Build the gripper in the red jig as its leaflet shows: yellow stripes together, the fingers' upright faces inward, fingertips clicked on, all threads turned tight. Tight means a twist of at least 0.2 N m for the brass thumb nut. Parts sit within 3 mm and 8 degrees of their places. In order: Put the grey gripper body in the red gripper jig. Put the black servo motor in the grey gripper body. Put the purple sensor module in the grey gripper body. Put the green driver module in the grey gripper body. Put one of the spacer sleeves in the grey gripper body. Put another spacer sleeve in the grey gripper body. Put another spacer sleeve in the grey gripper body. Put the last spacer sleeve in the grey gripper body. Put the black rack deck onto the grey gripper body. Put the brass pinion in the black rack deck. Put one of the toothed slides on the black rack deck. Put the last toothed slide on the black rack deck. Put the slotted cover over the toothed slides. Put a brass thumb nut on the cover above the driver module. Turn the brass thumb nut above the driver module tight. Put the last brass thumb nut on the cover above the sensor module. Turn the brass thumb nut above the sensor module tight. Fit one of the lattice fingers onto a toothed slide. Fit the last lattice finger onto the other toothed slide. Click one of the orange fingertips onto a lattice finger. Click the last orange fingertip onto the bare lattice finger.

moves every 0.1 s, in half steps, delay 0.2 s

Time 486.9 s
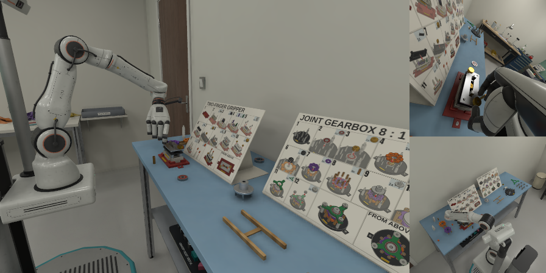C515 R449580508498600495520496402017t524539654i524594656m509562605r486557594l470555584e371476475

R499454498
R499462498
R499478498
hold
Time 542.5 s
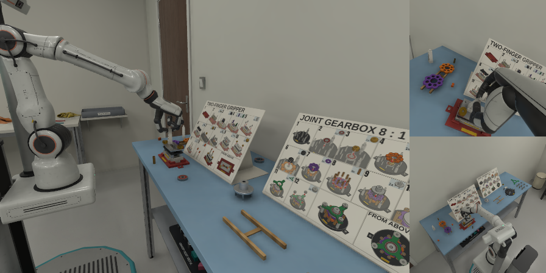C515 R457566505496598517592497539001t525550654i527581655m509564589r486561579l469559572e336471451

Rt500498500i500501500
Rt500498500i500502500
Rt500495500i499505500m500499502r500499502l500499502
Ri499506500m500499508
Rt500498500i499504501m500497510r500497508l501497507
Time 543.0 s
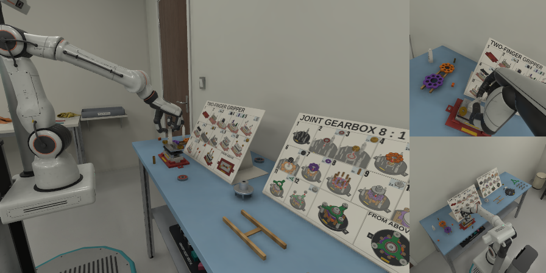C515 R457567505496598517592497539005t525547655i526584655m509564589r486561579l469559572e336471451

Rm500498510r500498505l501498504
Rt499500500m500500508r500496506l501498508
Rr500499507
Rl501499505
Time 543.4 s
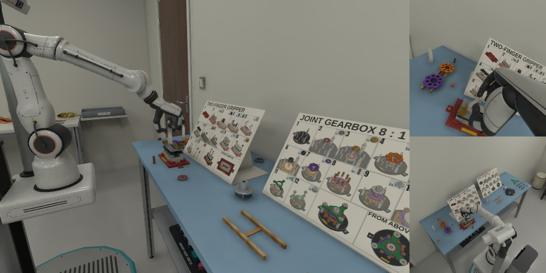C515 R457567505496598517592497539010t525544655i525589656m509561600r486558586l469556578e336471451

Rm500500502r500501504
Rl501500501
R499496498r500500501l500500501
R499486498
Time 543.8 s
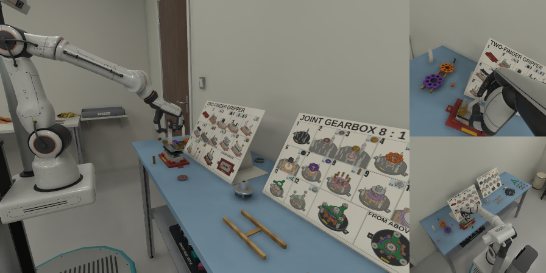C515 R457567505496598517592497539011t524543655i525589656m509561605r486557593l470555584e336471451

R499474498t500497500i499503500
R499460498t500496500i499504500
R501450502t500497500
R500444515498502501500
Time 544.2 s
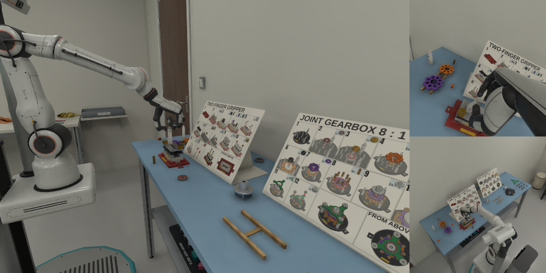C515 R457563505496598517592497539013t524542655i525591656m509561606r486557594l469555585e335471451

R504444534496502501500
R507446567495504504500
R512452594493508504500
R513458613492510502500
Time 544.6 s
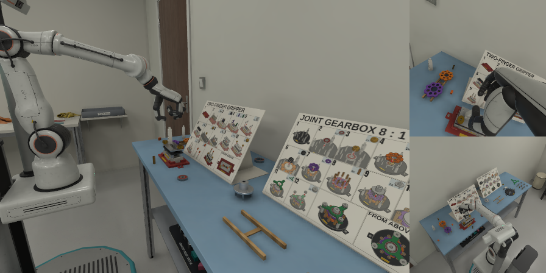C515 R458551510496599516593498537016t524540655i524593656m509561606r486557594l469555585e334472449

R514466621494510502500
R513474625494512502500
R512486623496512501500
R510500624498514499500
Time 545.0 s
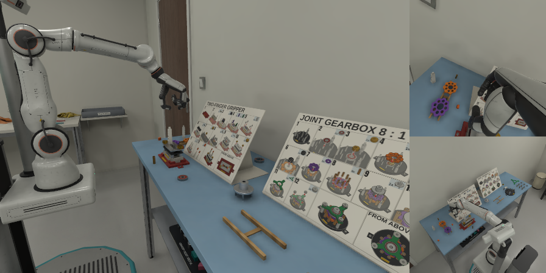C515 R460543535495599510595502530016t524540655i524593656m509561606r486557594l469555585e347470453

R508514623497518497500
R506530623497520497500
R506544615497520497500
R508556610495522495500
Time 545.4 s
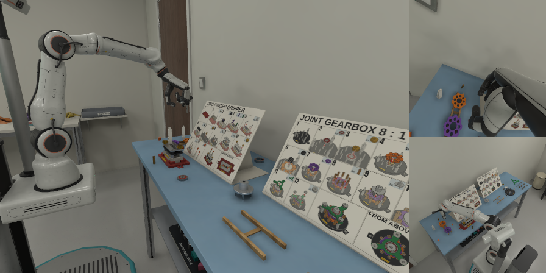C515 R462544563496600506598502517016t524540655i524593656m509561606r486557594l469555585e362472468

R509562604495522495500
R506566586495518497500
R503562562496514499500
R502552535498508499500
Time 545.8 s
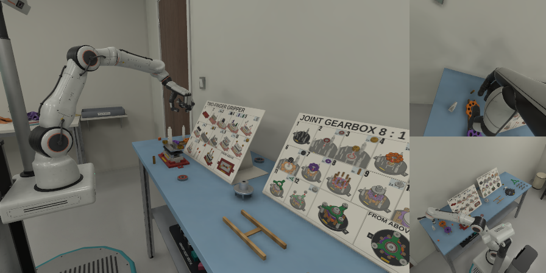C515 R464556586499600501600501501016t524540655i524593656m509561606r486557594l469555585e373482490

R502538514502504499500
R500518500
hold
R499498496
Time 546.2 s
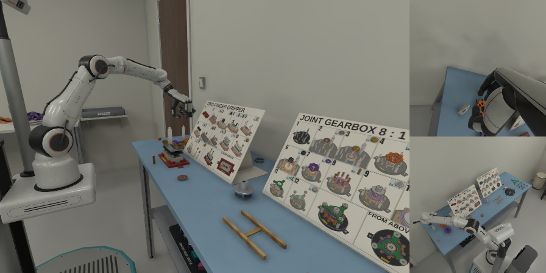C515 R464567593499600499600501495016t524540655i524593656m509561606r486557594l469555585e378490502

hold
hold
hold
hold
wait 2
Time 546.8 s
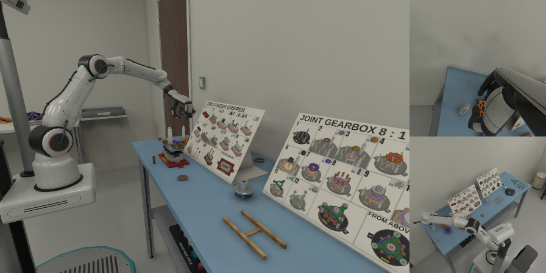C515 R464567593499600500600501495016t524540655i524593656m509561606r486557594l469555585e378489501

R499496496
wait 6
R496516499499500498500
R494538500499498498500
R494560502
